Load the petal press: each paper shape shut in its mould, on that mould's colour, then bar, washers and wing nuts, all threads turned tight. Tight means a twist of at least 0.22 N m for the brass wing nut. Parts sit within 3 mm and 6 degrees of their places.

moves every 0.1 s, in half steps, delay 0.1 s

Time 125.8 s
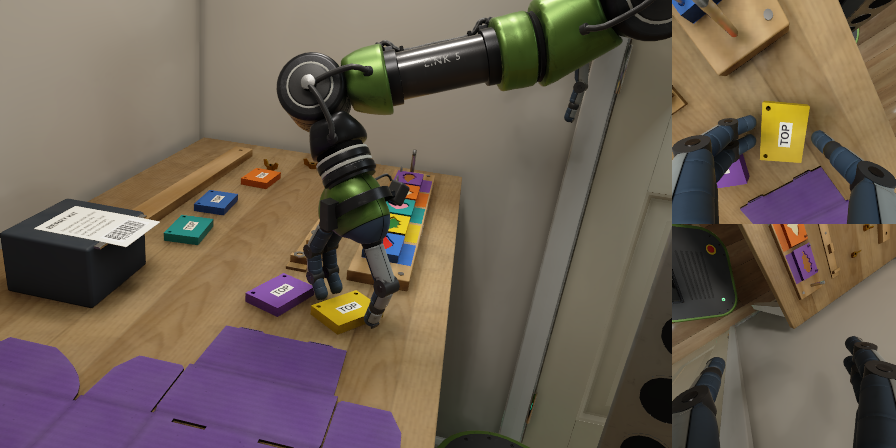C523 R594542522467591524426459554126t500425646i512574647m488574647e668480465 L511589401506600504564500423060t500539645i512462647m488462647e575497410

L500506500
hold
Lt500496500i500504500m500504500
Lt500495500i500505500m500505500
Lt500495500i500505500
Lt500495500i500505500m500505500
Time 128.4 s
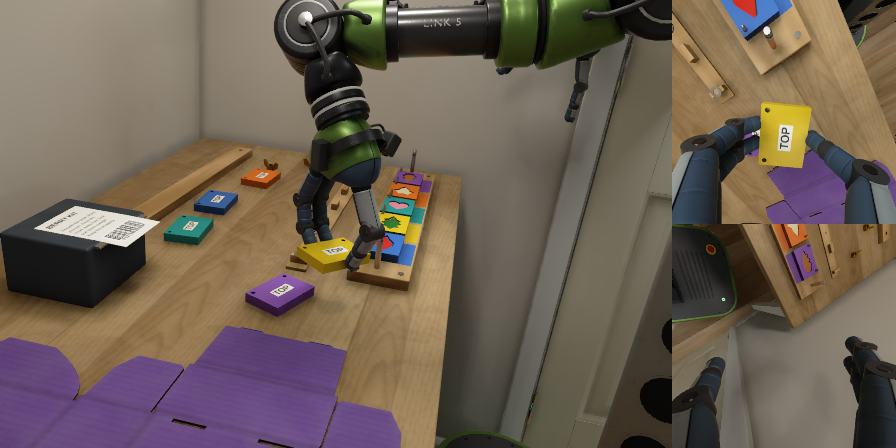C523 R595542522467591524426459554126t500425646i512574647m488574647e668480465 L504571411497600505563506423044t500530645i512469647m488469646e578496406

L581484605522476513500
L613494600523456503500
L616498605523440496500
L591502621521432488500
L565508636514430480500
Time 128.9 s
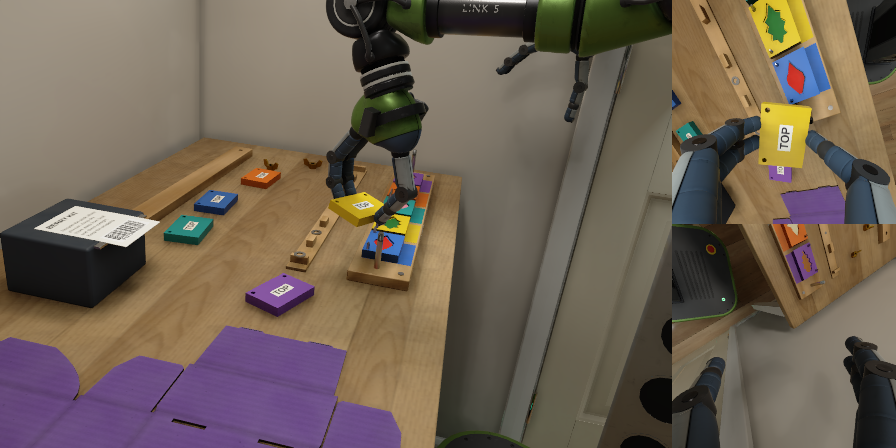C523 R595542522467591524426459554126t500425646i512574647m488574647e668481465 L519568433486598516579521443044t500530645i512469647m488469646e587493395

L541526639502440473500
L527542628490450468500
L523550593484466470500
L520546558484478477500
L517536525489490486500
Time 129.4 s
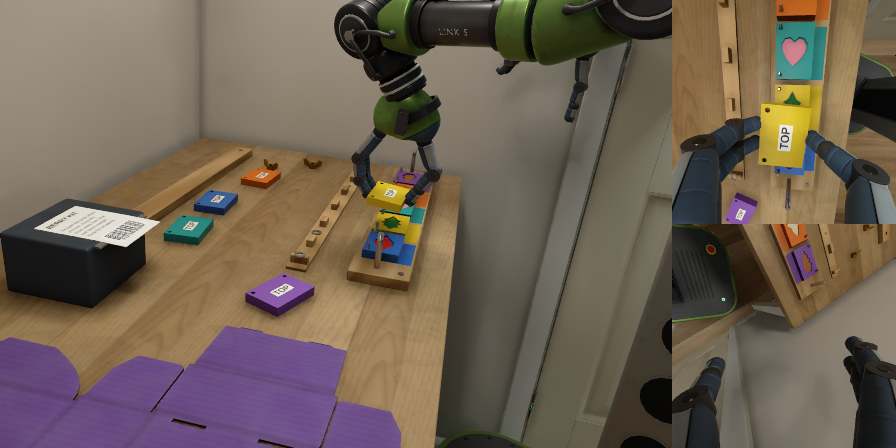C523 R594542522467591524426459554126t500425646i512574647m488574647e668480465 L526574458497599510597505475044t500530645i512469647m488469646e570497399

L510526508
L504516500
hold
L500504500
hold
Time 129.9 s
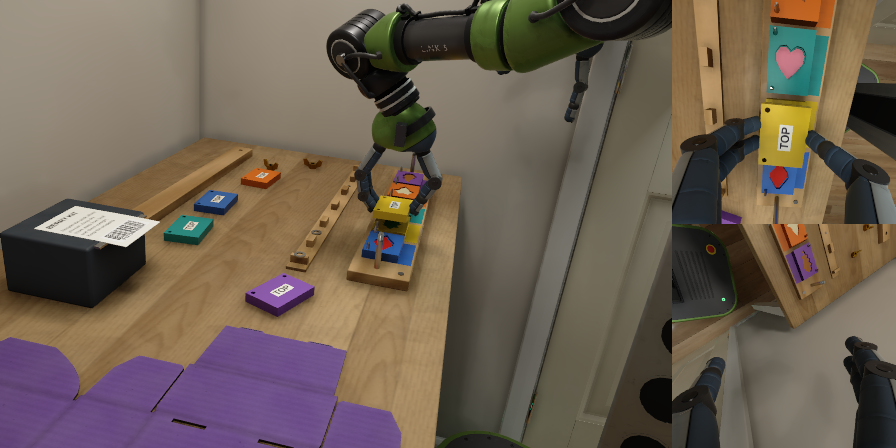C523 R595542522467591524426459554126t500425646i512574647m488574647e668480465 L528579459502600507597500478044t500530645i512469647m488469646e568498401

hold
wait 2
L502500499
L502504499503498501500
L503508501
L503510501
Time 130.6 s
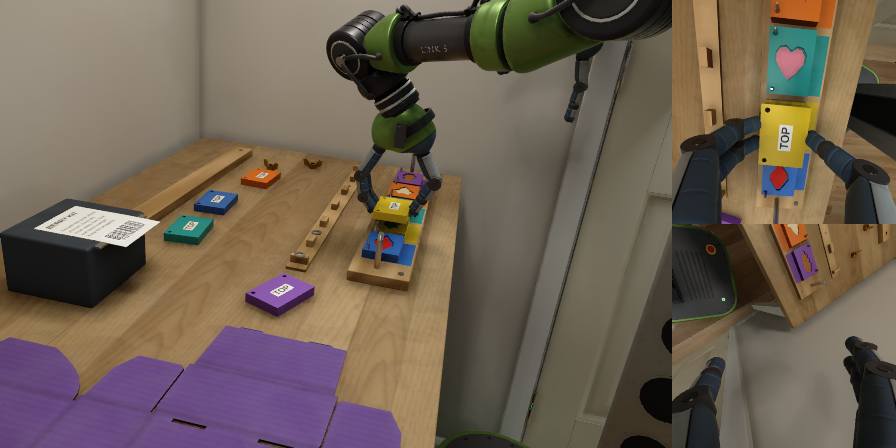C523 R595542522467591524426459554126t500425646i512574647m488574647e668480465 L528579460502600507598500478044t500530645i512469647m488469646e568498401

L502512499
L500512500501500502500
L500512500
L500512500
L500510500
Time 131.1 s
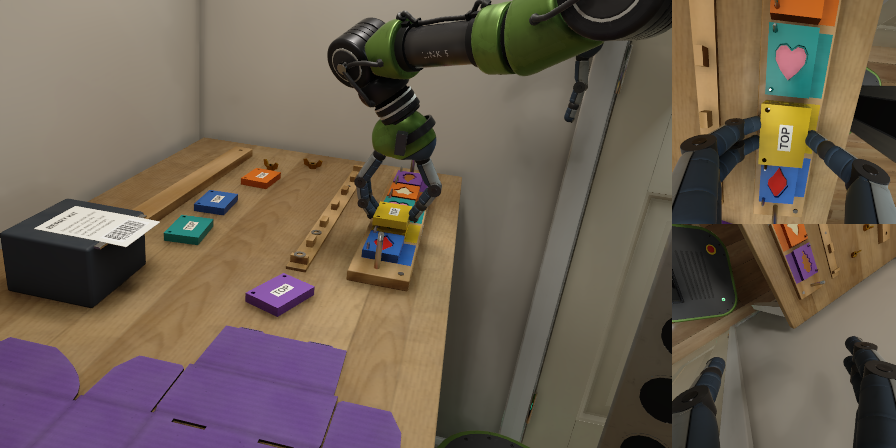C523 R595542522467591524426459554126t500425646i512574647m488574647e668480465 L528582460501600508598501478044t500530645i512469647m488469646e568498401

hold
hold
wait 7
Lt500491498i500509498m500508499
Lt500498500i500502500m500501500
Lt500501500i500499500m500499500
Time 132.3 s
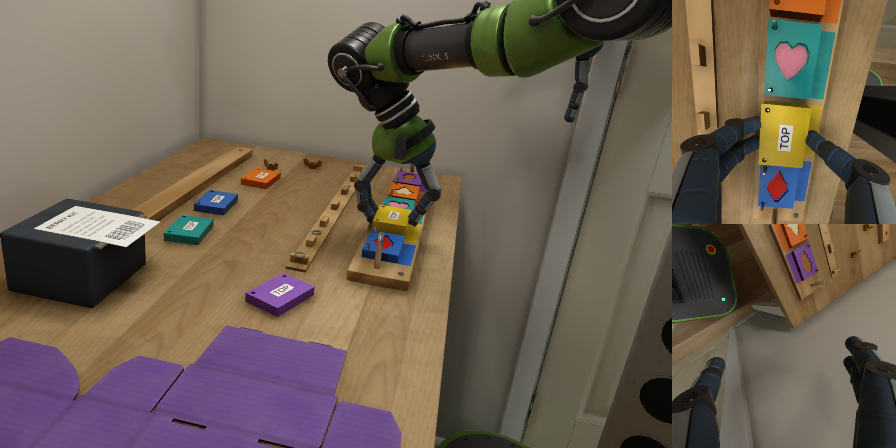C523 R595542522467591524426459554126t500425646i512574647m488574647e668480465 L528583460501600508598501478047t500532645i512468647m488468646e568498402

Lt500502500i500497500m500497500
Lt500503500i500496500m500496500
Lt500505500i500495500m500495500
Lt500505500m500497500
Lm500498500
hold
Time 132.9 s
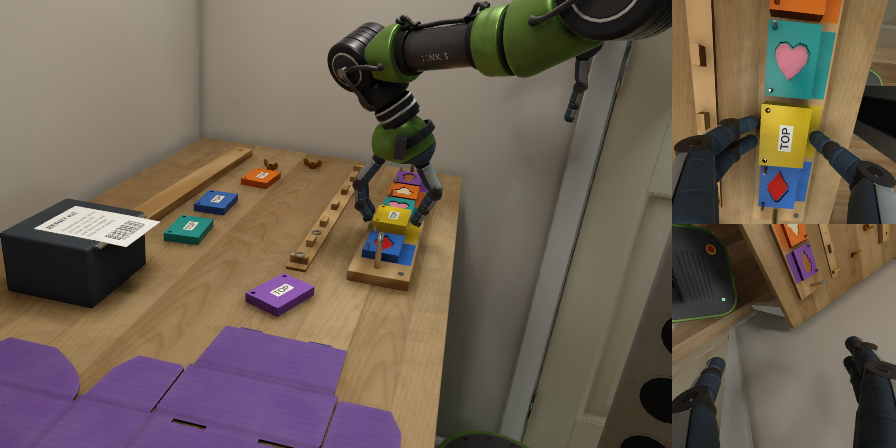C523 R595542522467591524426459554126t500425646i512574647m488574647e668480465 L528583460501600508598501478058t500538645i512463647m488463646e568498402

Lt500501501
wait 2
L502494499
L502484499
L495462491502502503500
L482432474510506513500
L465414449513512522500
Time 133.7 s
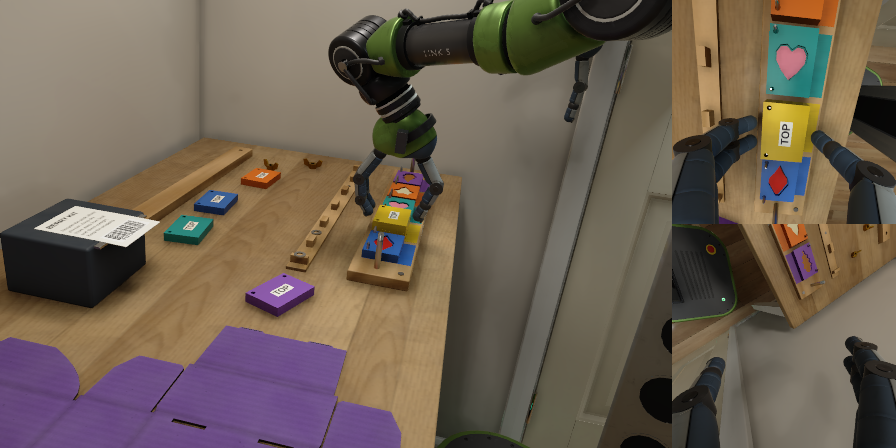C523 R594542522467591524426459554126t500425646i512574647m488574647e668480465 L527578459499600510597503477058t500539646i512463647m488463646e570497400

L448424417510514529500
L432448394501518532500
L422474381492520530500
L415488376483524526500
L408498378477528521500
